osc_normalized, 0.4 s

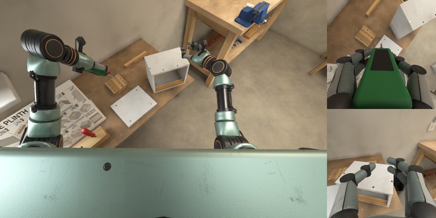R 694 -113 322, 82 52 -24, 54 -84 4, 26, tips 0 -22 146, 12 20 146, -12 21 146. L 521 283 351, 42 -19 -89, -22 -97 10, 35, tips 0 26 144, 12 -26 146, -12 -26 146. Base. Camera 115 1 820, 42 0 -91, 1 -100 0

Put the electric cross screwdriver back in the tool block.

[0.008, 0.001, -0.005, 0.000, 0.000, 0.000, 0.58, 0.000, 0.000, 0.000, 0.000, 0.000, 0.000, 0.000, 0.000, 0.000, 0.009, 0.001, -0.004, 0.000, 0.000, 0.000, 0.68, 0.000, 0.000, 0.000, 0.000, 0.000, 0.000, 0.000, 0.000, 0.000, -0.040, -0.015, 0.038]
